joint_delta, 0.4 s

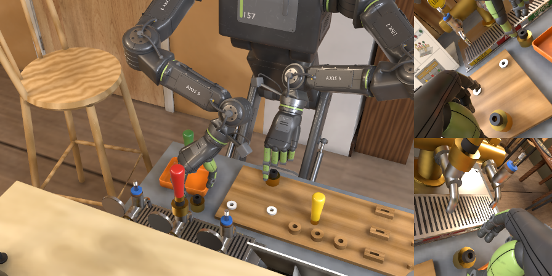R joints 75 6 -99 84 46 -101 126, 500 -22 73, 0 -1 -100, 69 -72 0, 48, tips 15 15 124, 23 79 125, 6 79 125, -10 40 66, -21 39 59. L joints 85 40 -122 137 25 -82 113, 350 125 85, -1 -1 -100, -100 0 1, 72, tips 15 13 123, 16 -106 124, 6 -44 76, -10 -40 66, -22 -39 59. Torso joints 424. Base. Camera 1284 384 985, -69 -33 -65, -42 91 -2

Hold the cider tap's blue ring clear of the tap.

R518523501525495520461489t500505500i500494500m500494500r500500500l500500499 L500500500500500500500477t500484501i499516500m500500499r500500499l501500500 B500500500
